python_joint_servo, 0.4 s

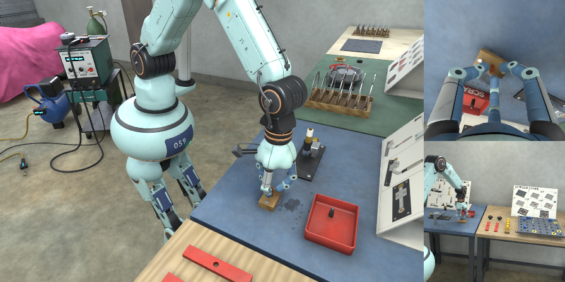R joints 11 33 97 2 42 -109, 499 -104 43, 0 -1 -100, -13 99 -1, 22, tips 0 -19 147, 17 10 147, -16 10 147. Torso joints 281. Base. Camera 701 -571 518, -54 64 -55, 78 62 -4
arm.servo_j([0.195, 0.584, 1.695, 0.027, 0.737, -1.910])
arm.gripper.move(0.022)
arm.move_thumb(0.000, -0.019, 0.147)
arm.move_index(0.017, 0.010, 0.147)
arm.move_middle(-0.016, 0.010, 0.147)
torso.move(0.281)
base.move(0.000, 0.000, 0.000)

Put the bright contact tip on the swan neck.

arm.servo_j([0.195, 0.597, 1.692, 0.026, 0.726, -1.912])
arm.gripper.move(0.023)
